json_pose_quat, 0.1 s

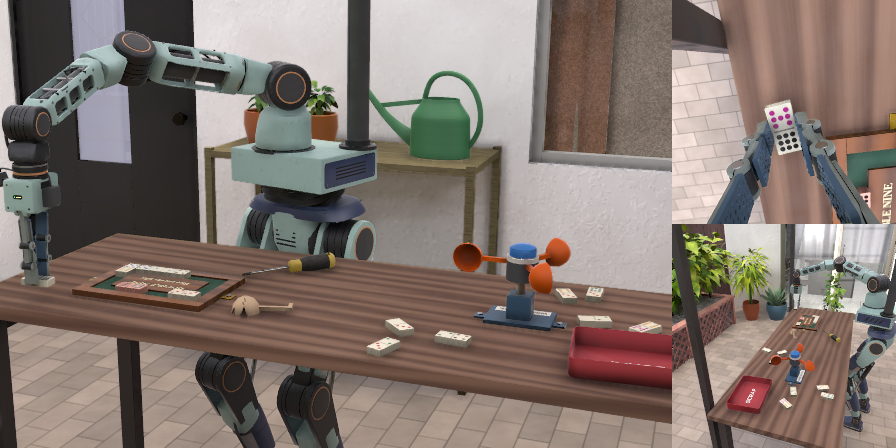R 679 -71 61, 0 -1 -100, -92 -39 0, 27. Base. Camera 1741 1423 590, -78 -58 -24, -60 80 0
{"arm": {"position": [0.679, -0.071, 0.061], "rotation": [0.003, 0.834, -0.552, 0.004], "gripper": 0.027}, "base": [0.000, 0.000, 0.000]}

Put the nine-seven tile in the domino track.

{"arm": {"position": [0.639, -0.049, 0.071], "rotation": [0.002, 0.822, -0.570, 0.000], "gripper": 0.000}}
